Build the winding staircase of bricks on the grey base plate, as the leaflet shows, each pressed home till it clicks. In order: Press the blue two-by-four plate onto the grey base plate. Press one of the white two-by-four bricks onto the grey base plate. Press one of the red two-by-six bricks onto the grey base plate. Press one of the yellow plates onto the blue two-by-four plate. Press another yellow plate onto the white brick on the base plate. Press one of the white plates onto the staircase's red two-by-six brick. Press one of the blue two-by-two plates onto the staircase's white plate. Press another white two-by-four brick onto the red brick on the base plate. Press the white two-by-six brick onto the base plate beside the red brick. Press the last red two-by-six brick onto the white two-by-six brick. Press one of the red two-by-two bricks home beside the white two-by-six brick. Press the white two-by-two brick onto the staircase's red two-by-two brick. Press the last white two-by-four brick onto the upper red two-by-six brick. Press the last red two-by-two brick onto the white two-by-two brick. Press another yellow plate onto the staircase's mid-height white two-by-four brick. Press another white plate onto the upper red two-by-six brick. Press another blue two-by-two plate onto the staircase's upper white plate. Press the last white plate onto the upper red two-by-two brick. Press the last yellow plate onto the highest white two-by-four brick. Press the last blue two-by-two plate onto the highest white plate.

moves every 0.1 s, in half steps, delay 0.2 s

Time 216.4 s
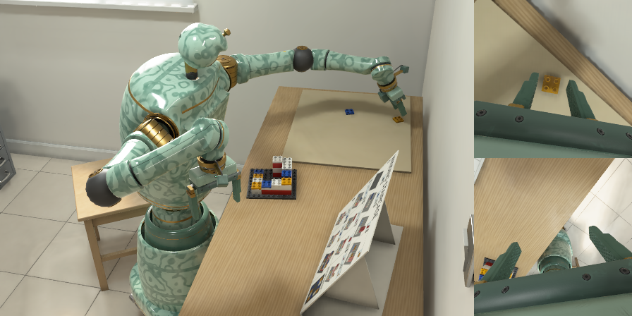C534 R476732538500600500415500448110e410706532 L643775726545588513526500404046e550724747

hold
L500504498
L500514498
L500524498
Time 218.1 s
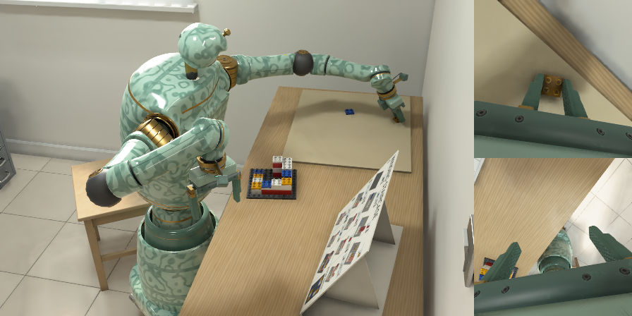C534 R476732538499600500415500448110e410706532 L643783726545588513526500404031e550728746

L471484480498504500500
L446486461498508500500
L427490448500510500500
L417494442500514502500
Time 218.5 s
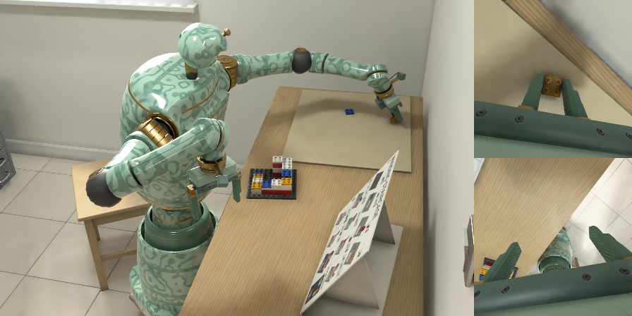C534 R476732538499600500415500448110e410706532 L635780720547588510523499403031e548727752

L413498438500516502500
L411500435502516502500
L411502435502514502500e491490516
L413502438500514502500
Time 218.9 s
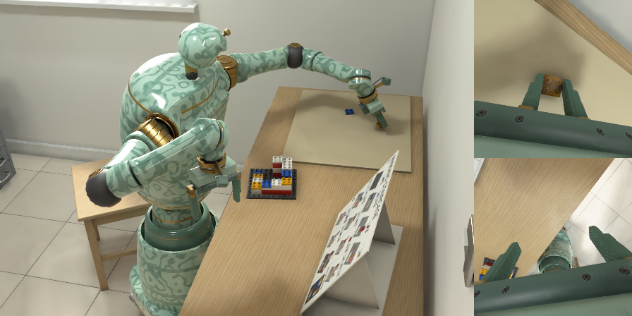C534 R476732538499600500415500448110e410706532 L617779707547588506512500401031e544726759

L415502438500516502500
L417504440500514502500
L430508450500510502500
L454512466
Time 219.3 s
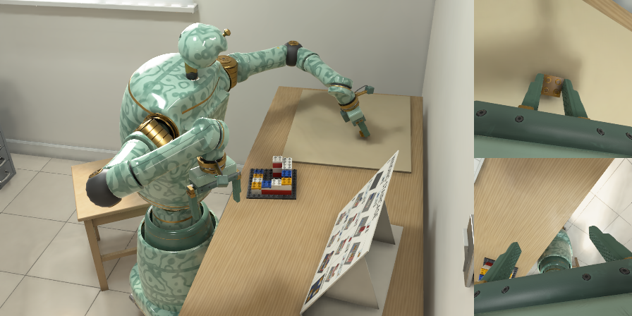C534 R476732538499600500415500448110e410706532 L601779695548588502503501400031e543725760

L473512481
L488508491
L496506498
L500506500
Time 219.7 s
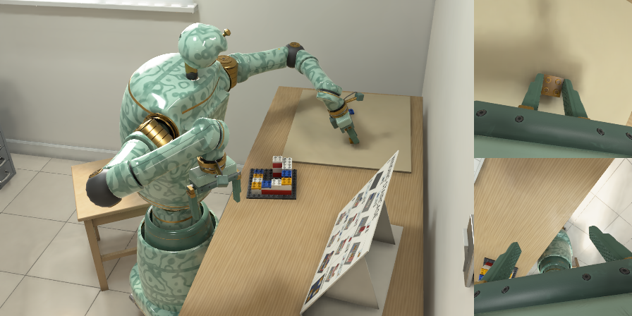C534 R476732538499600500415500448110e410706532 L594782690547588501501501400031e544726759

hold
hold
L500500502500500500515
hold
hold
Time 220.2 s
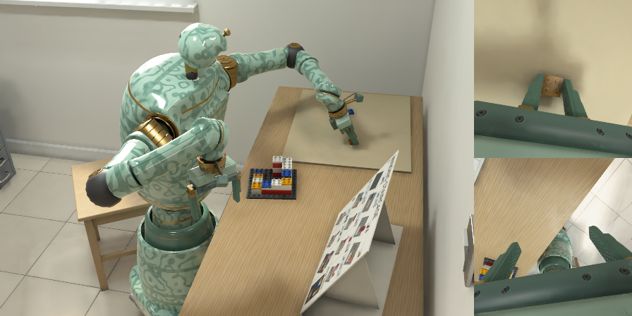C534 R476732538500600500415500448110e410706532 L594782690547588501501500400041e544726759

hold
hold
L498498500500500504500
L498500500499500512500
L498500500499500522500
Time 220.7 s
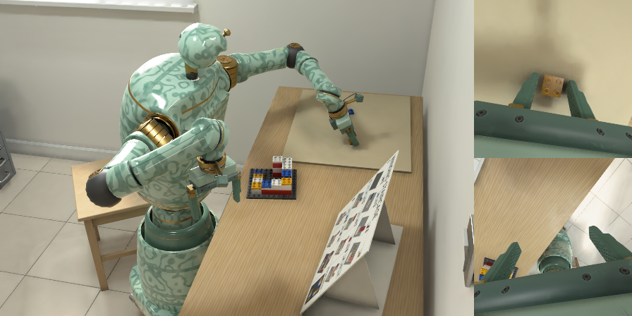C534 R476732538500600500415500448110e410706532 L594783690545589501501500400046e544726759

L496500500498500530500
L496500500500502534500
L496500500500500536500
L496498500500500536500
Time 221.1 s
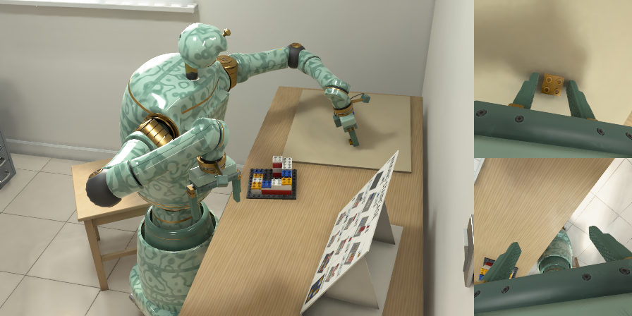C534 R476732538500600500415500448110e410706532 L594783691524597501500501400046e546725756

L494496500498500534500
L494498500499500526500
L496498500499500516500
L498498500500500508500
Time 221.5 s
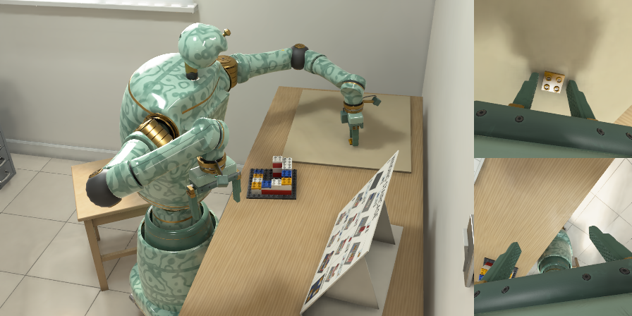C534 R476732538499600500415500448110e410706532 L593783690504600500500500400046e549724750

hold
hold
L500500500
L500502500
hold
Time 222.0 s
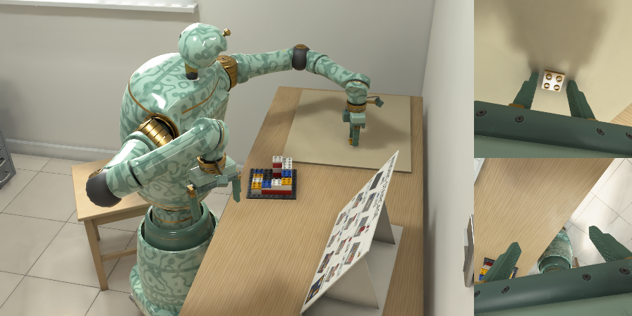C534 R476732538500600500415500448110e410706532 L593783690500600500500500400046e549724749

hold
L500500502
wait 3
L498498500500500500474
hold
hold
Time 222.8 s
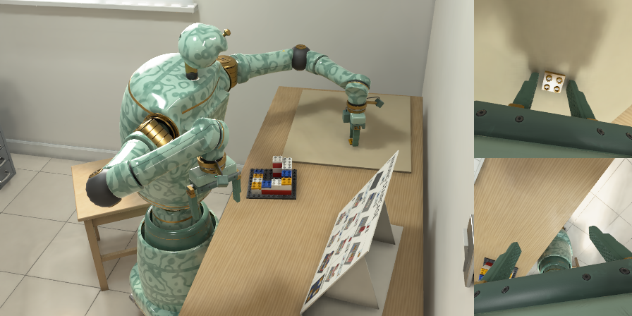C534 R476732538499600500415500448110e410706532 L593783690500600500500500400046e549724749

hold
L500490500
L498476500
L488452493
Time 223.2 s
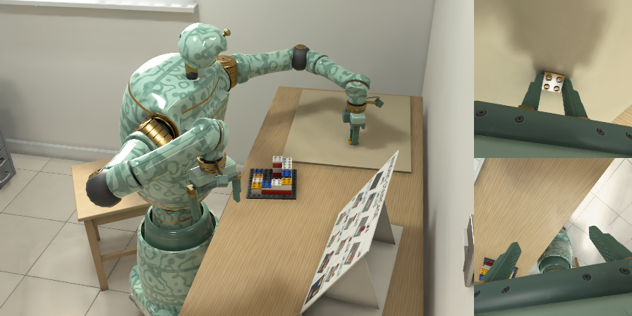C534 R476732538499600500415500448110e410706532 L593783690500600500500500400031e549724749

L475428483
L455422470
L436436455500502500500
L421456446500504502500
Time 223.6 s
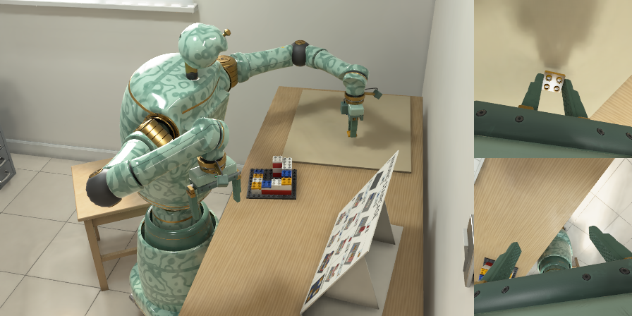C534 R476732538499600500415500448110e410706532 L588769687501600500500500400031e549718750

L413474440500506502500
L411488437500506502500
L409496435500506502500
L409500435
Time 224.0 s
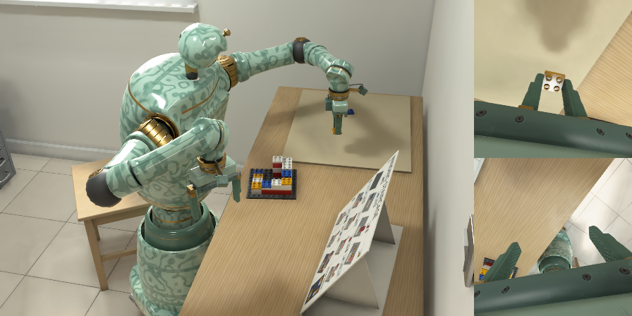C534 R476732538499600500415500448110e410706532 L568763673500600500496500400031e551716745

L409502437500506500500
L407500437
L407500435498506502500
L409504435498506502500
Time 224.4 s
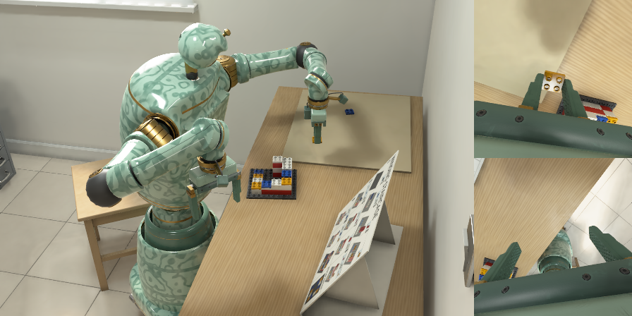C534 R476732538499600500415499448110e410706532 L548763659501600500493500400031e554717734

L413506437
L427506448500502500500
L450508465
L471508480498502502500
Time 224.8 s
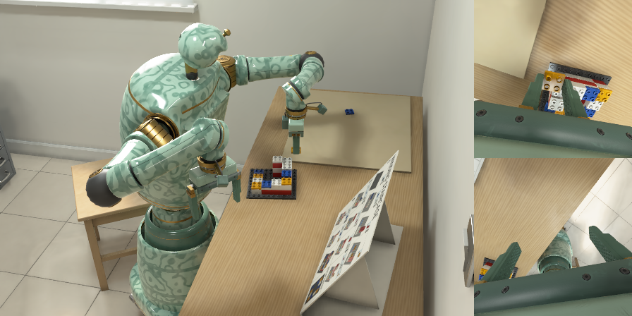C534 R476732538499600500415500448110e410706532 L533764648501600500490500400031e556719717

hold
hold
hold
L498502500
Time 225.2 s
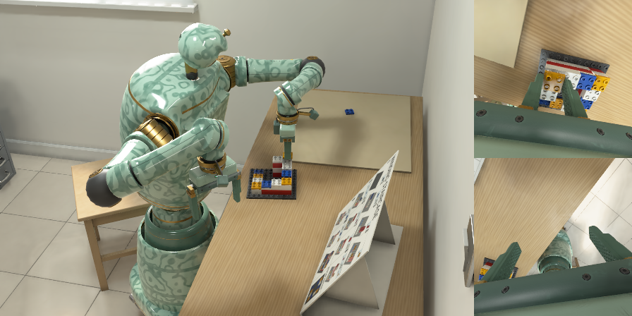C534 R476732538499600500415500448110e410706532 L529765646500600499489499401031e556720714

L496504500498498500500
L496506500
L498506500
L498508500
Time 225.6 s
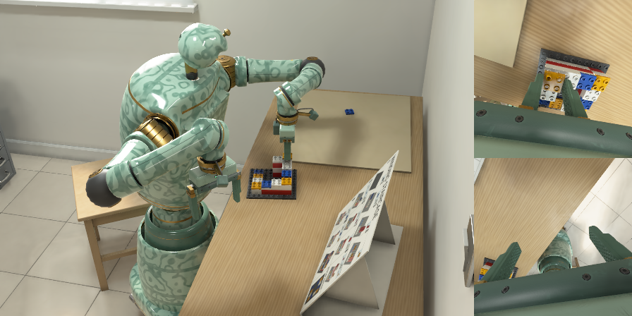C534 R476732538500600500415500448110e410706532 L529766646500600498490498400031e556721714

L498512502
L500512502
L500510502
L500510500
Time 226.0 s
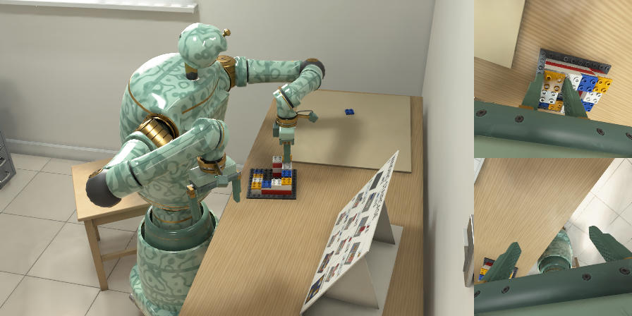C534 R476732538499600500415500448110e410706532 L529768646500600498490498401031e556723714

L500516500
L500518500500500500500
L500518500
L500516500
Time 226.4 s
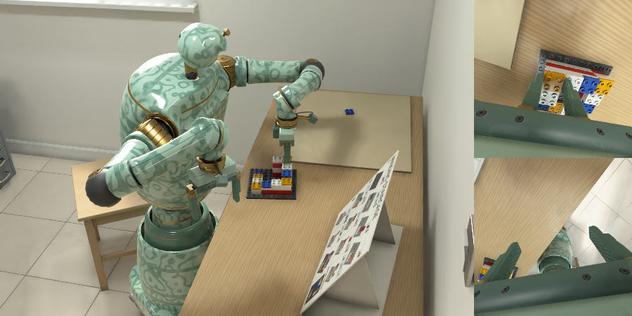C534 R476732538500600500415500448110e410706532 L529769646500600497490497401031e556724715

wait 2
L500508500
L500500500504500500510
L498500500502500500509
hold
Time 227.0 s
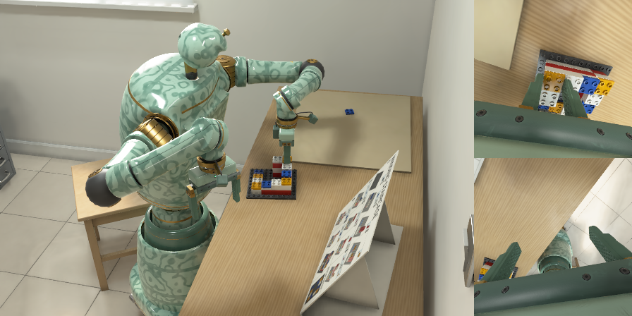C534 R476732538499600500415500448110e410706532 L529769646500600497490497401031e556724715

L498500502
L500498502
L500492502
L500486502
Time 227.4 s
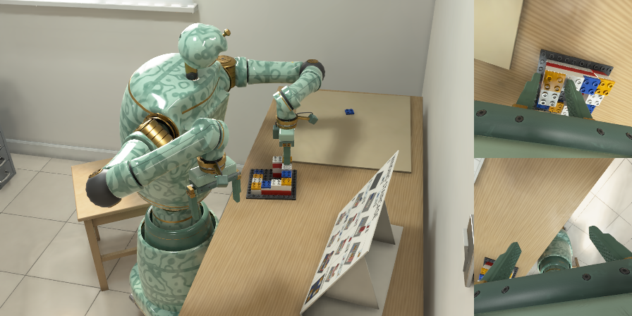C534 R476732538500600500415500448110e410706532 L529769646500600498490498401040e556723714

L500482500
L500482500
hold
hold
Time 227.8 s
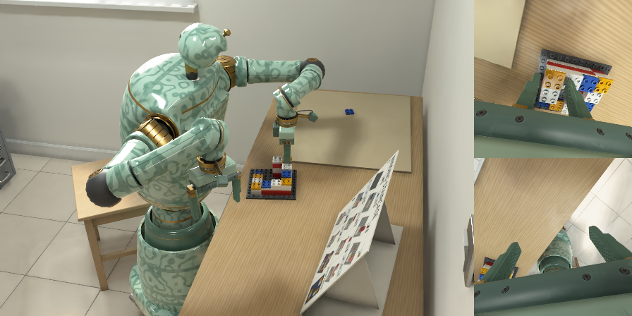C534 R476732538500600500415500448110e410706532 L529766646500600498490498401040e556721714

hold
L498500500500500500460
hold
hold
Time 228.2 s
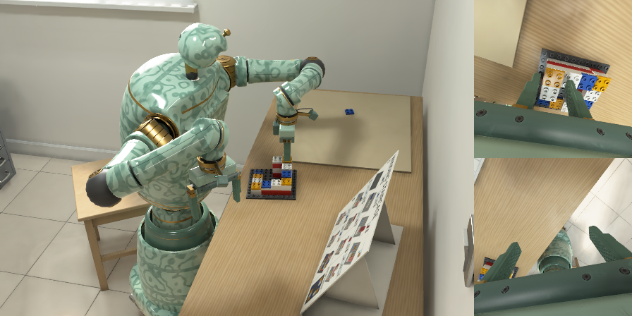C534 R476732538499600500415500448110e410706532 L529766646500600498490498401037e556721714

L500498502
L500500502
L500506500
L500512500
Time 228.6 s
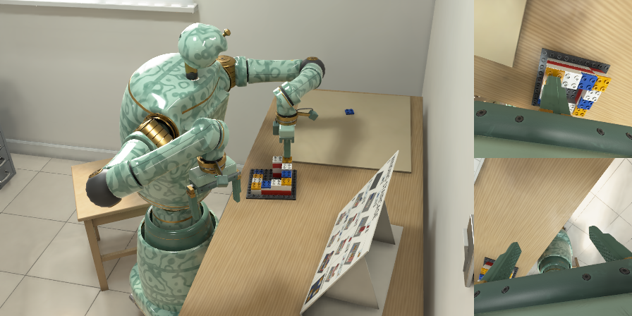C534 R476732538500600500415500448110e410706532 L529766646500600498490498401000e556721714

L500512500
L498510502
L498512500
L498516500
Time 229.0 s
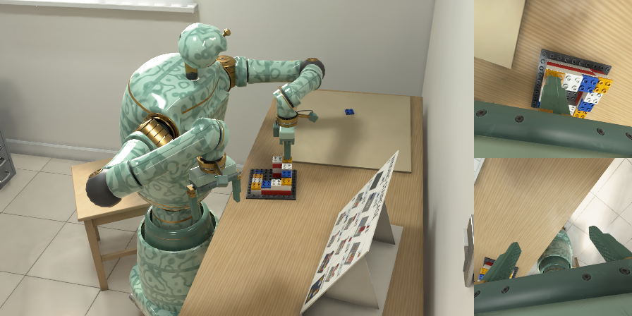C534 R476731538500600500415500448110e410706532 L529767646500600498490498401000e556722714

L498518500
hold
L500520500
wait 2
L498504502
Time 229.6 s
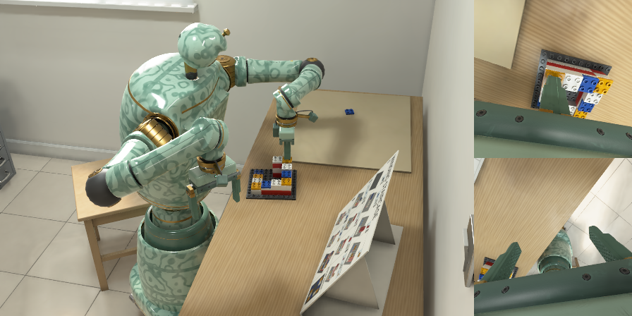C534 R476732538500600500415500448110e410706532 L529767646500600498490498401000e556722714

L500490502
L504480508500500500500
L509476518
L526482541
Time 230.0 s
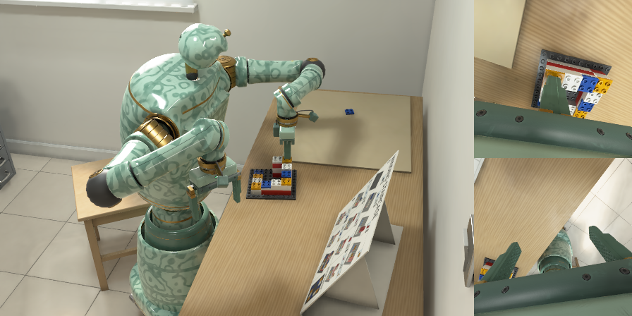C534 R476732537499600500415500448110e410706532 L529766646500600498490498401000e556721715

L545486564500498500540
L554490581500498500540
L556494585502496500540
L558498587502496500513
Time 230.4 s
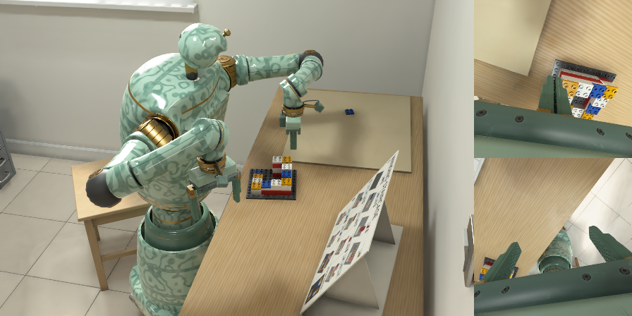C534 R476732538500600500415500448110e410706532 L538763658500600498491498400033e555719730

L558500587502496500500
L558500587502496500500
L560498587502496500500
L560498587
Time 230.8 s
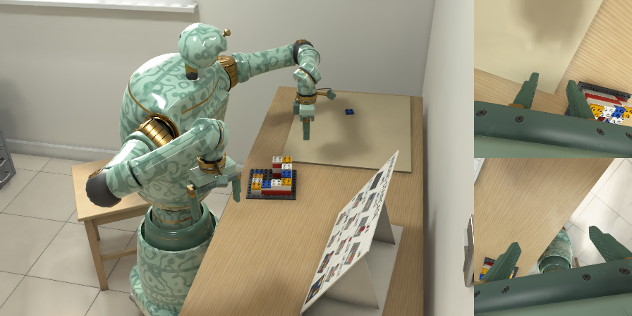C534 R476732538500600500415500448110e410706532 L551763677500600498494498400046e549717750

L560500587500496500500
L558500585
L560500585502496500500
L560498585502496500500
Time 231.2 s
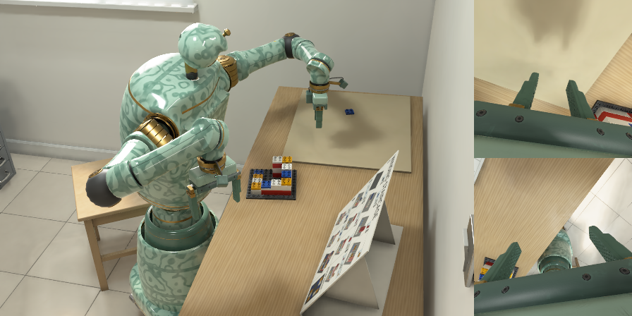C534 R476732538500600500415500448110e410706532 L564762695500600498496498400046e540717765

L560500587502496498500
L560500587502496498500
L560500587502496500500
L562500587502496500500
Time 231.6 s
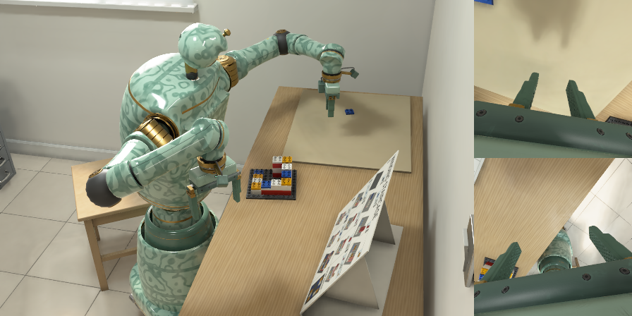C534 R476732538500600500415500448110e410706532 L577762714500600499499499400046e533717772

L562502587500496498500
L560510585500496498500
L558520583
L552536575502498498500
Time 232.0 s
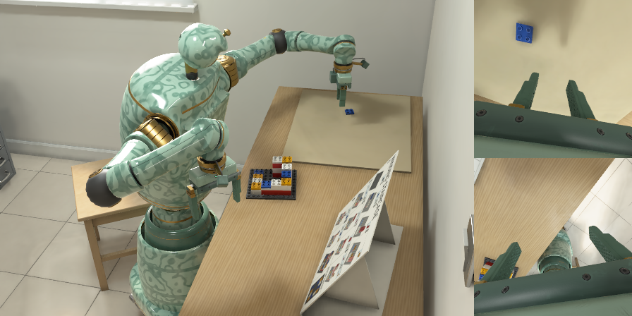C534 R476732538500600500415500448110e410706532 L591764734500600499502499400046e530718775

L545548560502498498500
L526548537
L511538515
L504520502
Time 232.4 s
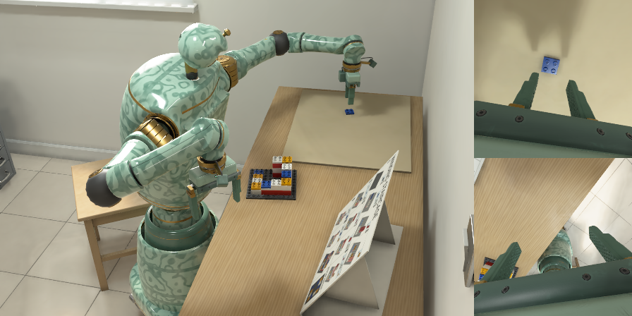C534 R476732538500600500415500448110e410706532 L599772745500600499503499400046e531720774

hold
L500500500
hold
L498502500
L498506498
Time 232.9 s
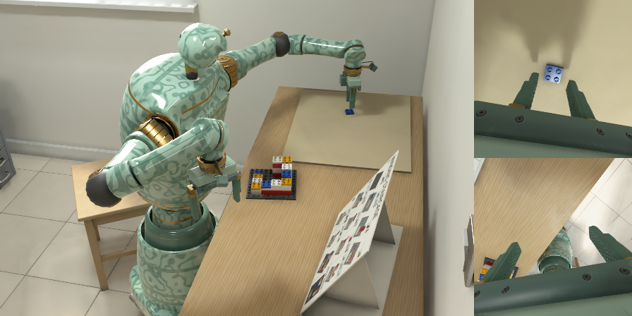C534 R476732538500600500415500448110e410706532 L599775745500600500503500400046e531720774

L498514498
L498526498
L498536500e500502500
L500532500
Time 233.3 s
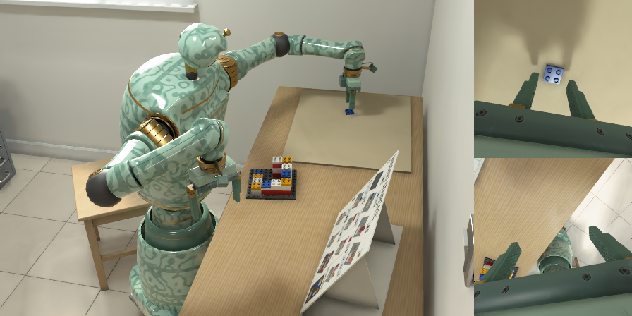C534 R476732538500600500415500448110e410706532 L599778745500600500503500400046e531721774

L500520500
hold
hold
hold
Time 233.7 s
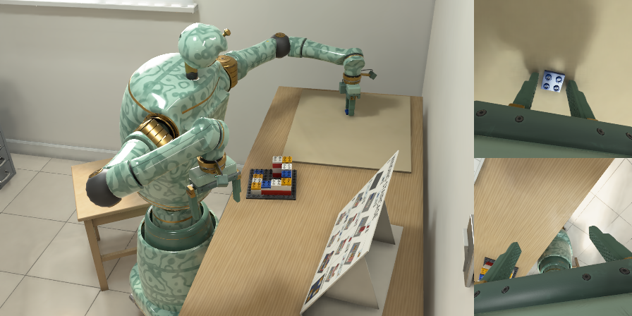C534 R476732538499600500415500448110e410706532 L599784745500600500503500400046e532722774

L500500500500500500474
hold
hold
hold
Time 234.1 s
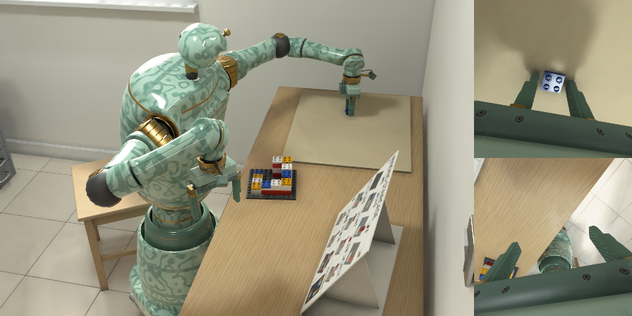C534 R476732538500600500415500448110e410706532 L599784745500600500503500400031e532722774

L498490500
L498474500
L492450492
L481428477
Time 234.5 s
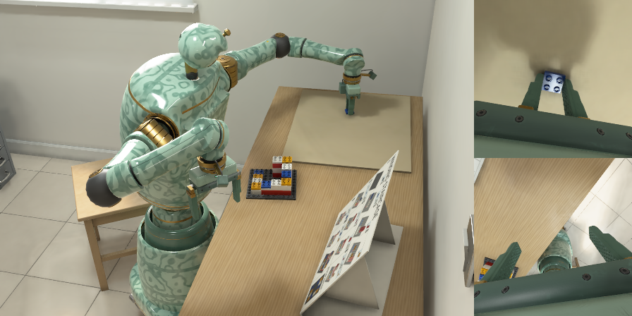C534 R476732538499600500415500448110e410706532 L599780745500600500503500400031e531721774

L466422458
L451434439500502502500
L440454425500504502500
L432474416500504502500
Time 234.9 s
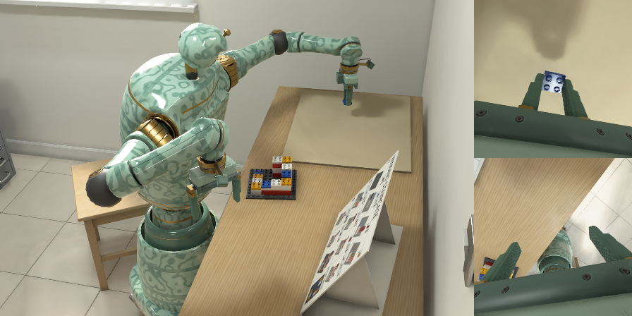C534 R476732538499600500415500448110e410706532 L592767737501600500503500400031e530718776

L430488412500504502500
L430496412500504502500
L430498412498504502500
L430500412498504502500
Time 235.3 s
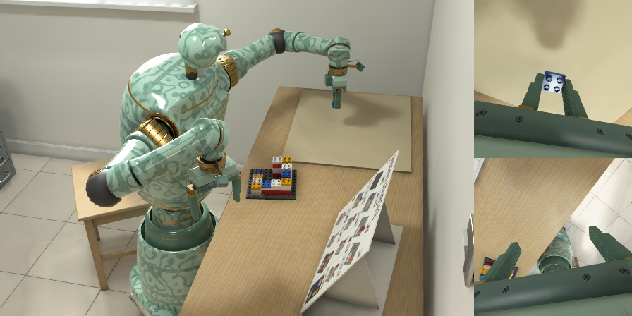C534 R476732538499600500415499448110e410706532 L578763719501600500500500400031e531718774

L430500412500504502500e530492469
L428500410500504500500
L428500410498504500500
L428502412498504502500
